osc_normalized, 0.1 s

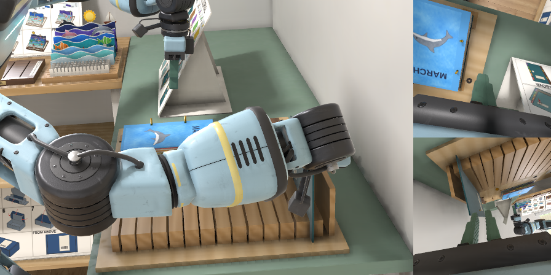R 629 -217 172, 2 84 -54, -100 7 7, 14. L 435 379 119, -9 0 -100, 0 100 0, 0. Base. Camera 446 -1199 628, 4 92 -38, 100 -6 -5

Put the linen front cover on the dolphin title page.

[0.045, -0.006, -0.008, -0.030, -0.020, 0.025, 0.74, 0.000, 0.000, 0.000, 0.000, 0.000, 0.000, 0.99, 0.000, 0.000, 0.000]
